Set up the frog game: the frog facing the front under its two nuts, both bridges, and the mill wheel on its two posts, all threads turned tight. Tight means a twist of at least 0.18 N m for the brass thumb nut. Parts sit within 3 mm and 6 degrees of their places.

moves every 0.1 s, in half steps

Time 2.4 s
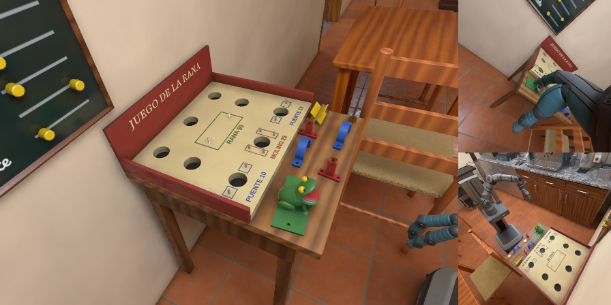C545 R567594290500600500423500564081t513490603i518589604m503590605e667550270

R500500502
B503501501
B510503503
B520506506
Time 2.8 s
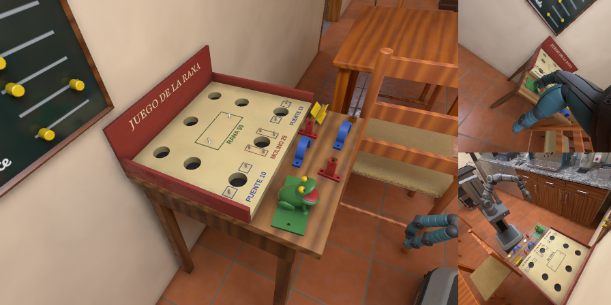C545 R565594290500600500423500563081t513490603i518589604m503590605e666550270

R496500504 B530509509
B539512513
B547515515
B554517517
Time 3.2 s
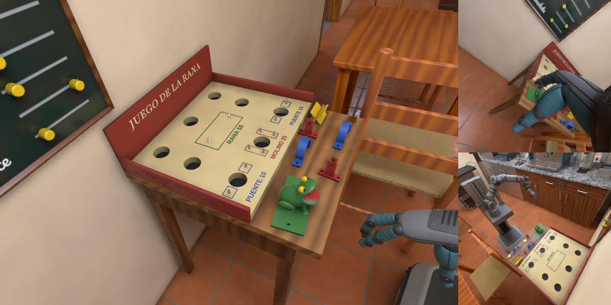C545 R548594292500600500420500560081t513490603i518589604m503590605e652550275

B560519519
B564520521
B566521521
B567522521
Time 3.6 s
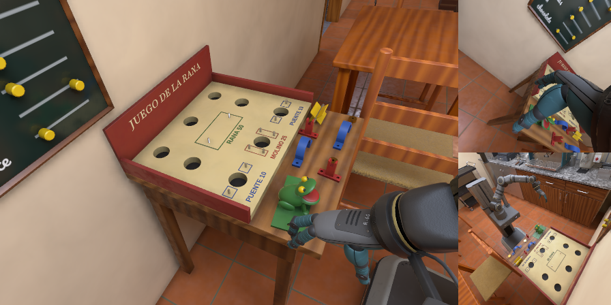C545 R523594293500600500417500555081t513490603i518589604m503590605e628550282

B567522521
B565520521
B560519519
B555517518
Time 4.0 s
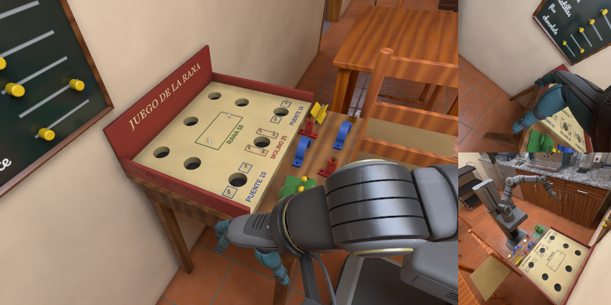C545 R497594292500600500414500550081t513490603i518589604m503590605e603550288

B548515516
B541513513
B532510510
B522507507
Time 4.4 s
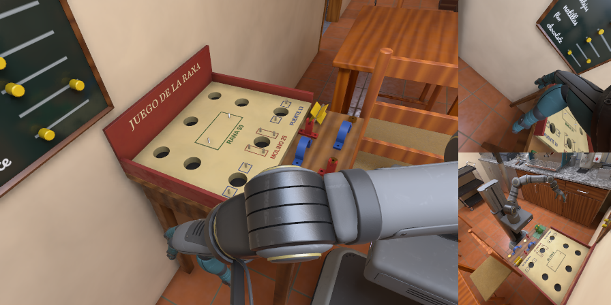C545 R482594291500600500412500547081t513490603i518589604m503590605e586550290

B512503504
hold
hold
hold
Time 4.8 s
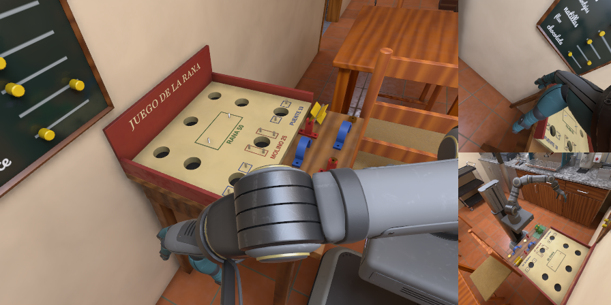C545 R481594291500600500412500547081t513490603i518589604m503590605e583550291

hold
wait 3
R500492504500500502500
R500474506498502506500
R501446512497502512500e517480515
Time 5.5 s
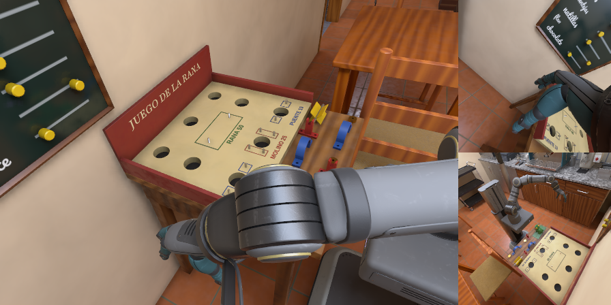C545 R481593291499600500412499547081t513490603i518589604m503590605e584550291

R502414520496504520500e526468524
R504384530492506527500e537456537
R508358548488510533500e544446551
R513346567485516537500e549440566
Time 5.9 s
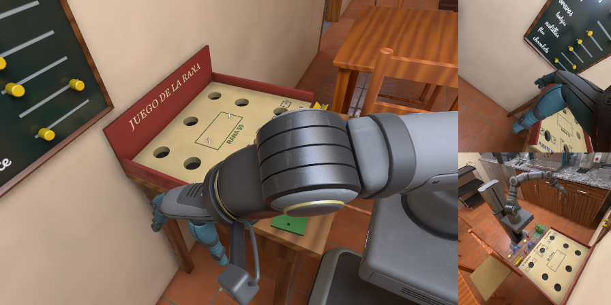C545 R481577294486599497414490550081t513490603i518589604m503590605e589544296

R524366584478526534500e555444570
R539410595472540524500e557454566
R554458602465552515500e559464560
R560498608458560507500e555470560
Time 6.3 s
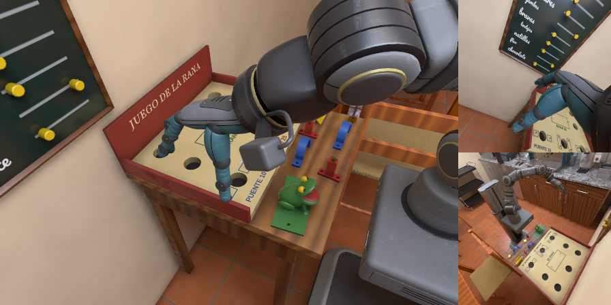C545 R486560307469594488427485566081t513490603i518589604m503590605e598535306

R565530613456566499500e549472564
R563560618457568493500e538474571
R563588616459570487500e526476574
R562614610465572483500e512480575
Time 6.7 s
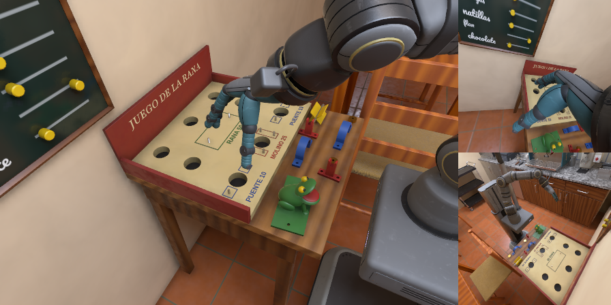C545 R496566325464590478455504589081t513490603i518589604m503590605e605531317

R564636599472572478500e497484572
R567650589480568475500e485488567
R572656579488564473500e474492560
R577654568498560472500e468494551
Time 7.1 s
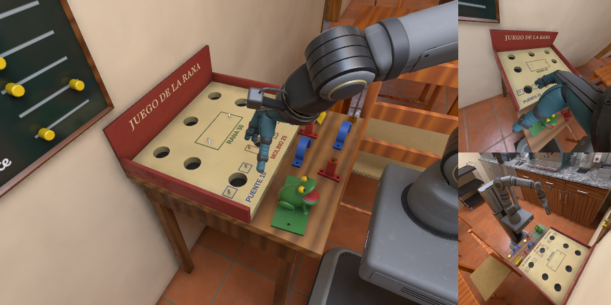C545 R506588339466591478492520598081t513490603i518589604m503590605e604529328

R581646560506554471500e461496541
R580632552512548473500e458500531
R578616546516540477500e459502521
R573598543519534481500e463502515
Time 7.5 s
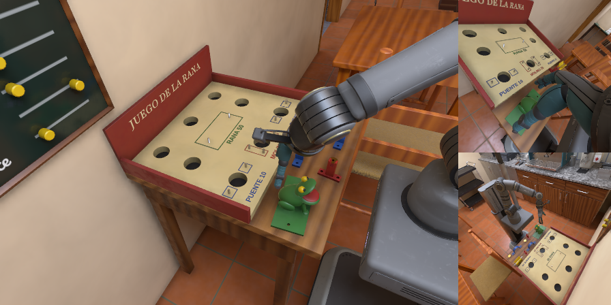C545 R519610348475596490522515596081t513490603i518589604m503590605e598529334

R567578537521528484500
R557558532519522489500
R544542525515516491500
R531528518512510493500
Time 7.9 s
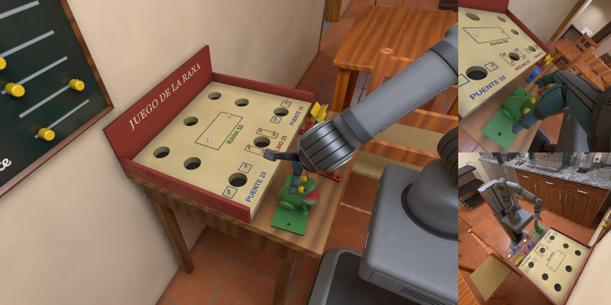C545 R529621354482598503535503594081t513490603i518589604m503590605e594529335

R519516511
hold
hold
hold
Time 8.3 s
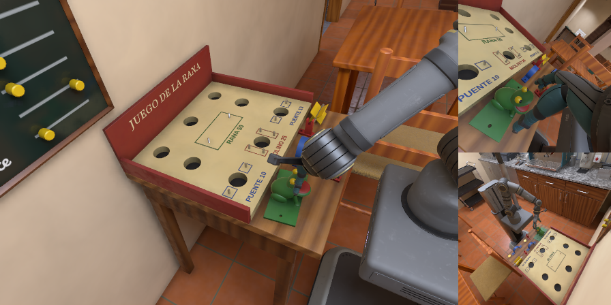C545 R531623355484598507537500593081t513490603i518589604m503590605e593529335

R498500504
R489506517t500505501i500495501m500495500
R478514532500498500500
R473536540t500504501i500494501m500495500
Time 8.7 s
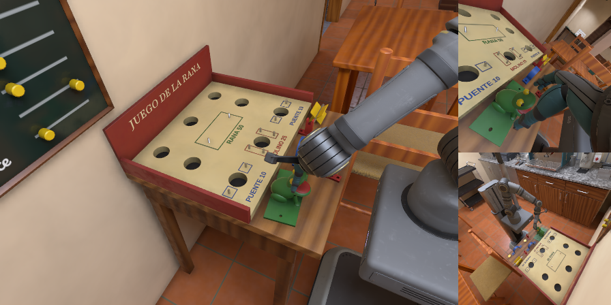C545 R530625357484599506537500593078t513494604i518584605m503585605e591529335

R471558540t500505500i500496500m500495500
R480576530t500505501i500498500m500499500
R489582517t500515501i500492501m500496500
R497574508t500503500i500498500m500498500
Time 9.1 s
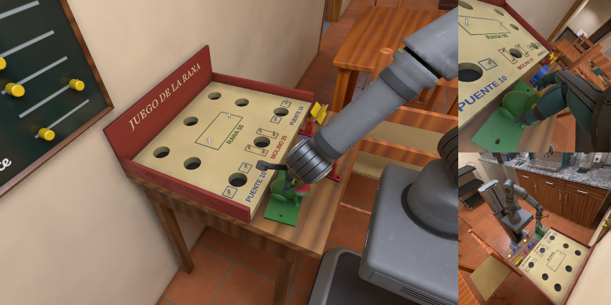C545 R526636362484599506537500593063t513504606i518578606m503581605e581532337

R500562502t500510500i500493500m500495500
R500550502t500493499i500504499m499500500
R500540500m500501500
R500526502
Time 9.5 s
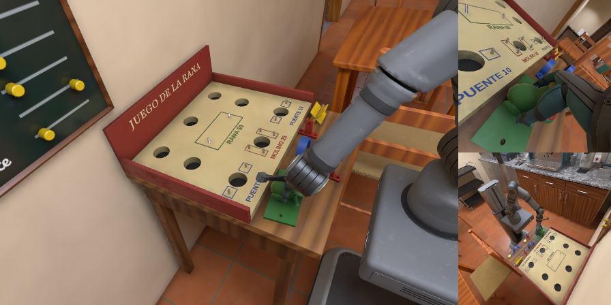C545 R526644362484599507536500593068t513500605i518580605m503580605e574535338

R500514502
hold
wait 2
Rt500505500i500494500m500495500
hold
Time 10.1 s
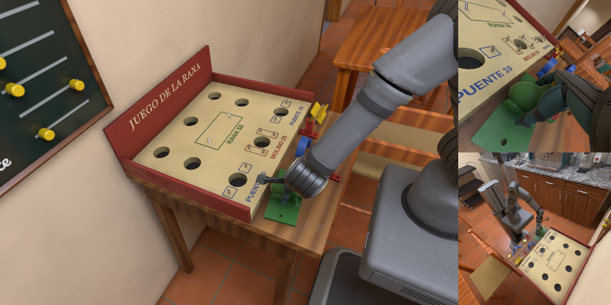C545 R526645362484599506536500593068t513499605i518579605m503580605e572536338

Rt500505500i500494500m500495500
Rt500504500i500494500m500495500
Rt500504500i500494500m500495500
Rt500504500i500499500m500495500
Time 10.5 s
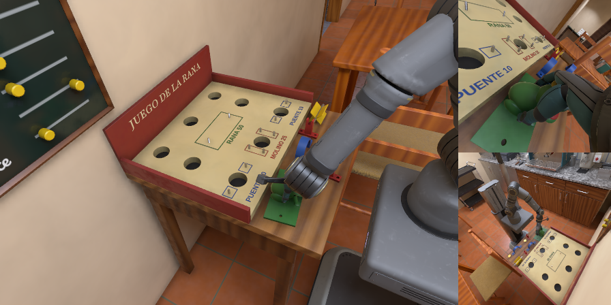C545 R527645362484599507536500593055t513505605i518572605m504573605e572536338

Rt500504500m500495500
Rt500504500m500495500
Rt500499500m500495500
Rm500495500
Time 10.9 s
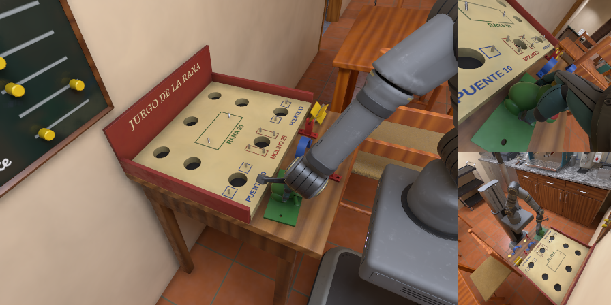C545 R527645362484599506536500593051t513507605i518573605m504567605e572536338

Rt500501500i500499500m500499500
Rt501513499i500491500m500497499
Rt502525496i500484499m500493498
Rt503532493i500479497m500489497
R500490502t503530493
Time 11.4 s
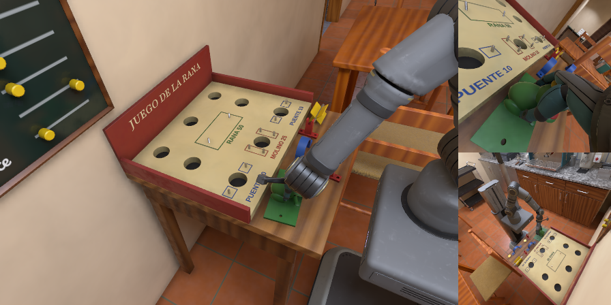C545 R527645362484599507536500593045t512510604i518570605m503565605e572536338

R498472502t503532492i499478496m500486497
R495450508
R489428515
R482422527
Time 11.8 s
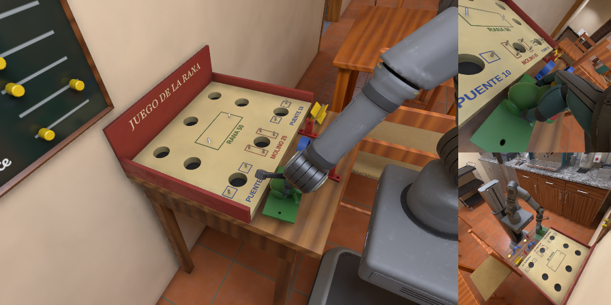C545 R526640363484599506536500593044t512510605i517568605m503564606e576534338

R473420540500502500500
R460436559
R449454574500504500500
R442472585
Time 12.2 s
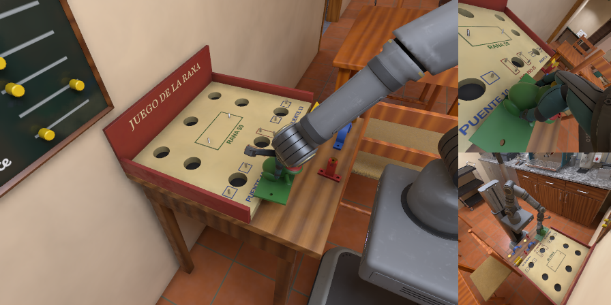C545 R520631370484599506537500593044t512510605i517568605m503564606e579533339

R437484593500504502500
R433488595500504502500
R433490597500506502500
R431492597
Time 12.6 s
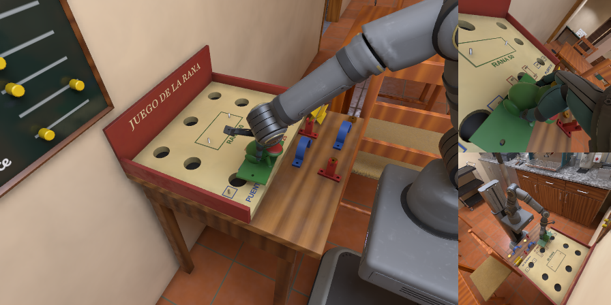C545 R510630385484599506540500592044t512510605i517568605m503564606e571537344

R433490597502506500500
R431490597
R433490597502506502500
R433490597500506502500
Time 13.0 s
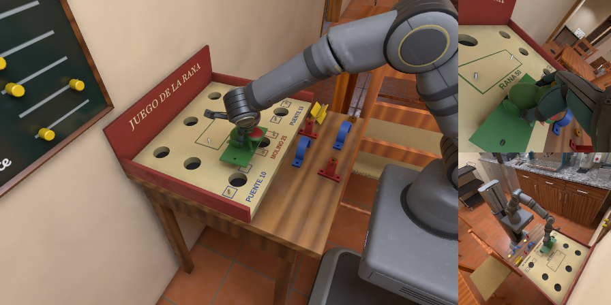C545 R499630400485599507542500591044t512510605i517568605m503564606e562544350

R433488595
R433488595500504502500
R433488593500504502500
R438488587502504502500
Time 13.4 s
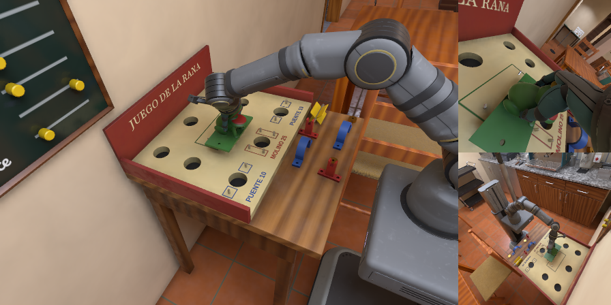C545 R489630415485599507545500589044t512510605i517568605m503564606e554556358

R446490576502504502500
R460494557
R475504538
R485506519
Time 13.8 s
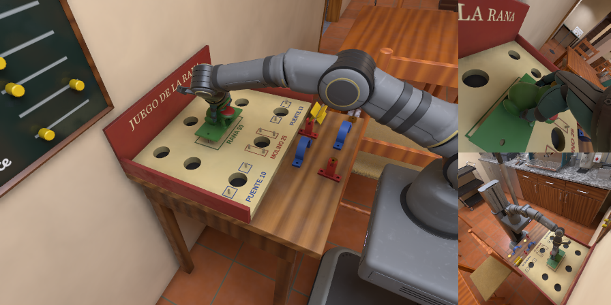C545 R481630426485599508547500588044t512510605i517568605m503564606e548570363

R495502508
hold
hold
hold
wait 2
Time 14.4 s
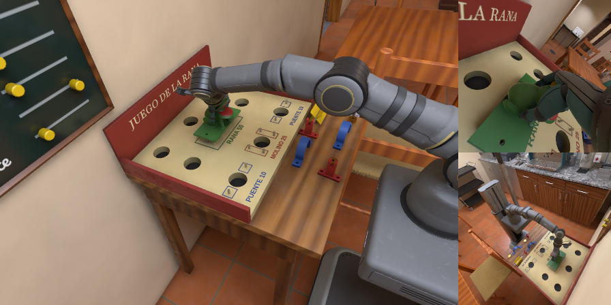C545 R480632427485598508546500589044t512510605i517568605m503564606e547573364

hold
R504488498
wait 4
R504490500
R506492502
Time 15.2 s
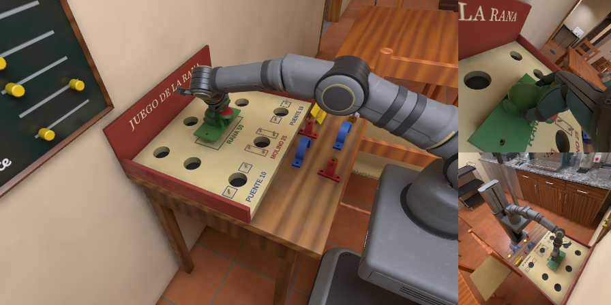C545 R480632427485598508546500589044t512510605i517568605m503564606e547572364

R506494502500500498500
R506498502
R504502502
R504504500
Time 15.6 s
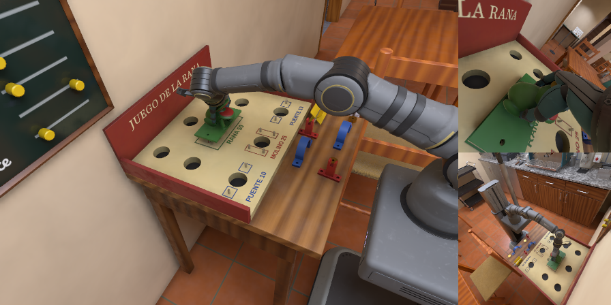C545 R481633427486599508546499589044t512510605i517568605m503564606e547573364

R502504500
R502506500
R502506500
R504504500
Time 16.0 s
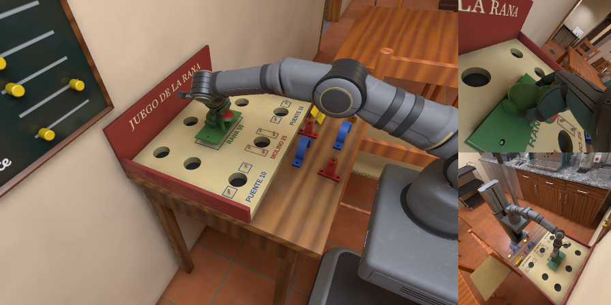C545 R481635427486599508546499589044t512510605i517568605m503564606e547574364

R504504500
R504504500
R502504500
R502504500
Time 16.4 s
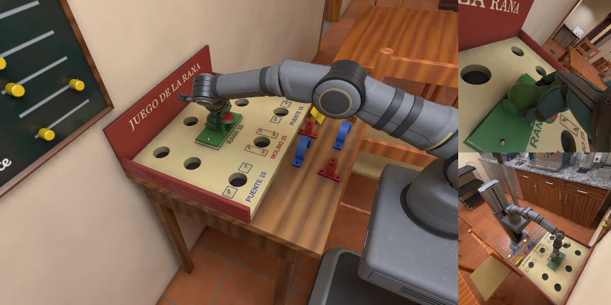C545 R481637428486599508546499589044t512510605i517568605m503564606e546574364

R502504498
R504504498
R504502498
hold
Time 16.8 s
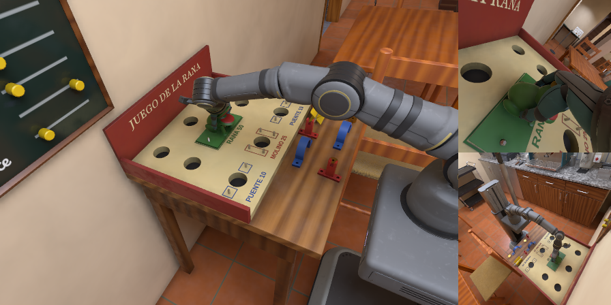C545 R481639427486599509546499589044t512510605i517568605m503564606e546575364

hold
R502506500t502525495i500485498m501491497
R502504500t500509499i500495500m500497499
R502502500t500499500i500501500m500501500
Rt500499500i500501500m500501500
